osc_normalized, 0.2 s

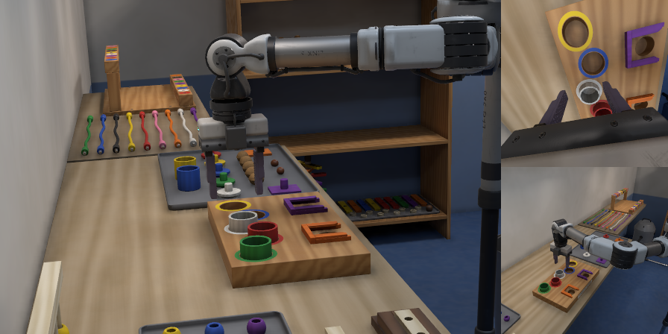R 753 238 94, 0 1 -100, -100 0 0, 66. Base. Camera 920 1574 481, -14 -96 -25, -99 15 -5

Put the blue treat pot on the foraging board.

[0.043, -0.277, 0.021, 0.000, 0.000, 0.000, -0.20, 0.000, 0.000, 0.000]
